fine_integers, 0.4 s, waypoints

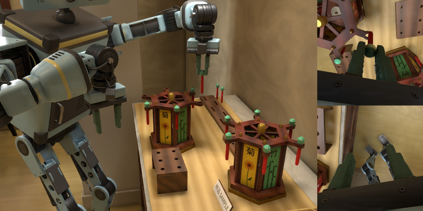R 411 -218 265, 0 -1 -100, -48 -88 1, 52. L 550 191 334, -1 0 -100, 98 22 -1, 18. Base. Camera 936 -855 683, -44 80 -40, 88 47 -3
41058,-21823,26549,30392,-7732,-9,5187,55013,19077,33446,-19575,-24477,125,1774,0,0,0

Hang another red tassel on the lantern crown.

41056,-21803,26556,30394,-7736,-19,5187,55256,16703,31771,-19592,-24504,134,1286,0,2,0
